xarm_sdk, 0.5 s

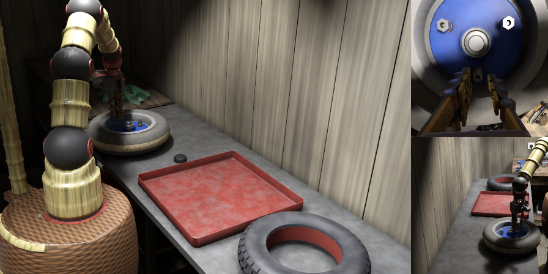R 555 419 130, 0 -1 -100, -95 -32 0, 27. Base. Camera -600 -960 849, 72 55 -42, 62 -78 3
arm.set_servo_cartesian([554.8, 419.4, 129.7, 179.9, -0.4, -71.3])
arm.set_gripper_position(174)
base.move(0.0, 0.0, 0.0)

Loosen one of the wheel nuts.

arm.set_servo_cartesian([558.5, 417.3, 115.6, 180.0, -0.4, -70.7])
